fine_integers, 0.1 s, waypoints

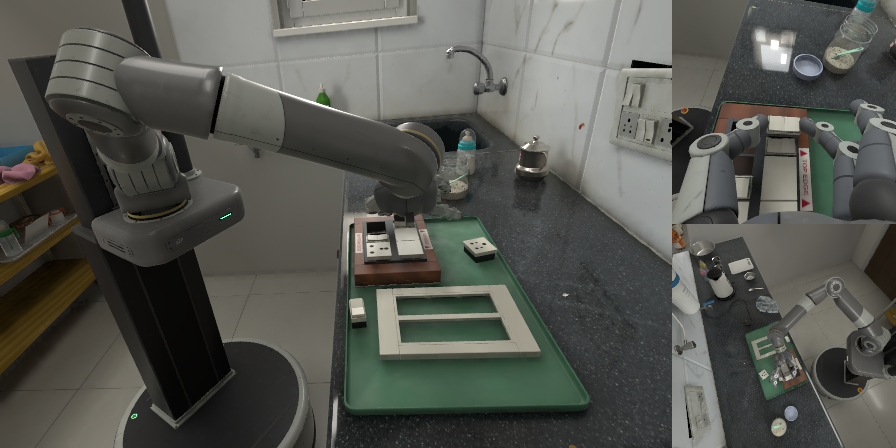R 529 275 80, -37 67 -64, 84 53 7, 40, tips 0 -33 176, 30 95 176, 0 31 178, -30 108 170. Base. Camera 864 -397 444, -54 70 -46, 82 57 -9
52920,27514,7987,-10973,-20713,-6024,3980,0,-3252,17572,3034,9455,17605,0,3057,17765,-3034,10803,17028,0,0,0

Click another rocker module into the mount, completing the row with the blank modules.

52843,27437,7364,-10972,-20706,-6024,2586,0,-1564,17090,3034,9417,17622,0,415,16885,-3034,10865,16975,38,0,2
